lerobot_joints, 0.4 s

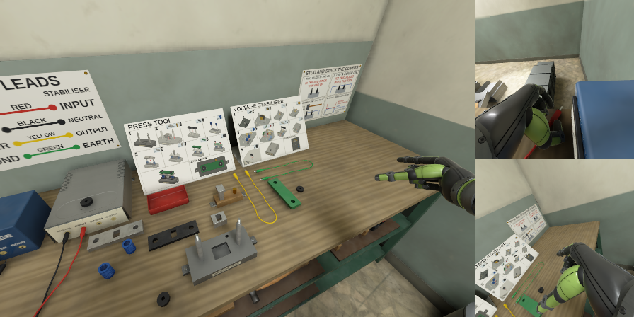R joints 58 91 -53 131 40 -48 132, 493 -329 315, 66 56 -50, 65 -76 0, 72, tips 15 -12 123, 15 106 124, 6 43 74, -10 40 66, -21 39 60. L joints -9 60 20 58 14 -72 125, 239 835 9, 29 37 -88, 78 -62 0, 16, tips 18 -25 106, 17 -69 108, 6 -43 74, -10 -40 66, -22 -39 59. Torso joints 468. Base. Camera 108 10 602, 80 7 -59, 9 -100 0
{"right_j1.pos": 58.1, "right_j2.pos": 91.3, "right_j3.pos": -53.0, "right_j4.pos": 130.9, "right_j5.pos": 40.4, "right_j6.pos": -47.9, "right_j7.pos": 132.1, "right_grip.pos": 75, "right_thumb_x.pos": 15.1, "right_thumb_y.pos": -12.3, "right_thumb_z.pos": 123.0, "right_index_x.pos": 15.3, "right_index_y.pos": 105.6, "right_index_z.pos": 123.8, "right_middle_x.pos": 6.3, "right_middle_y.pos": 43.2, "right_middle_z.pos": 74.3, "right_ring_x.pos": -9.6, "right_ring_y.pos": 40.2, "right_ring_z.pos": 66.0, "right_little_x.pos": -20.9, "right_little_y.pos": 38.9, "right_little_z.pos": 59.8, "left_j1.pos": -9.0, "left_j2.pos": 60.1, "left_j3.pos": 20.2, "left_j4.pos": 58.5, "left_j5.pos": 14.4, "left_j6.pos": -72.0, "left_j7.pos": 124.7, "left_grip.pos": 17, "left_thumb_x.pos": 17.5, "left_thumb_y.pos": -24.9, "left_thumb_z.pos": 106.4, "left_index_x.pos": 17.2, "left_index_y.pos": -69.0, "left_index_z.pos": 107.6, "left_middle_x.pos": 6.0, "left_middle_y.pos": -43.3, "left_middle_z.pos": 74.0, "left_ring_x.pos": -10.3, "left_ring_y.pos": -39.9, "left_ring_z.pos": 66.0, "left_little_x.pos": -21.6, "left_little_y.pos": -39.5, "left_little_z.pos": 59.4, "t1.pos": 468.1, "forward.pos": 0.0, "left.pos": 0.0, "turn_left.pos": 0.0}

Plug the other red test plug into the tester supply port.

{"right_j1.pos": 58.1, "right_j2.pos": 91.3, "right_j3.pos": -53.0, "right_j4.pos": 130.9, "right_j5.pos": 40.4, "right_j6.pos": -47.9, "right_j7.pos": 132.1, "right_grip.pos": 74, "right_thumb_x.pos": 14.9, "right_thumb_y.pos": -12.0, "right_thumb_z.pos": 123.1, "right_index_x.pos": 15.4, "right_index_y.pos": 105.7, "right_index_z.pos": 124.1, "right_middle_x.pos": 6.3, "right_middle_y.pos": 43.2, "right_middle_z.pos": 74.6, "right_ring_x.pos": -9.7, "right_ring_y.pos": 40.2, "right_ring_z.pos": 66.0, "right_little_x.pos": -21.0, "right_little_y.pos": 38.6, "right_little_z.pos": 60.3, "left_j1.pos": -5.8, "left_j2.pos": 59.0, "left_j3.pos": 17.5, "left_j4.pos": 55.1, "left_j5.pos": 13.0, "left_j6.pos": -69.7, "left_j7.pos": 124.9, "left_grip.pos": 17, "left_thumb_x.pos": 17.6, "left_thumb_y.pos": -24.7, "left_thumb_z.pos": 106.4, "left_index_x.pos": 17.2, "left_index_y.pos": -69.1, "left_index_z.pos": 107.5, "left_middle_x.pos": 6.2, "left_middle_y.pos": -43.6, "left_middle_z.pos": 74.0, "left_ring_x.pos": -10.3, "left_ring_y.pos": -40.0, "left_ring_z.pos": 65.2, "left_little_x.pos": -21.1, "left_little_y.pos": -39.5, "left_little_z.pos": 59.2, "t1.pos": 468.1, "forward.pos": 0.0, "left.pos": 0.0, "turn_left.pos": 0.0}
